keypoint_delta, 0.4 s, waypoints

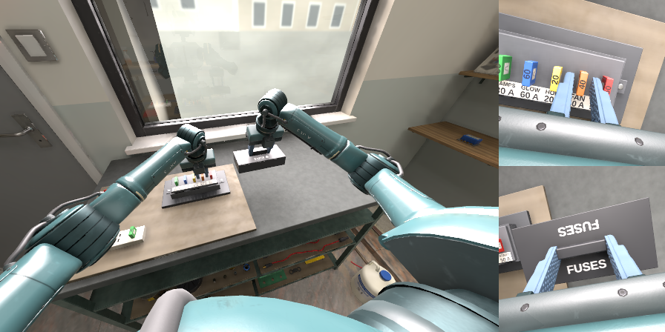R 37 340 513, -11 93 35, 96 0 29, 59. L -182 426 480, -9 95 31, 96 0 29, 22. Base. Camera 506, 0 62 78, 100 0 0

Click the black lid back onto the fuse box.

R499500500510500502491501496 L491461483529500508475501493 B500500500
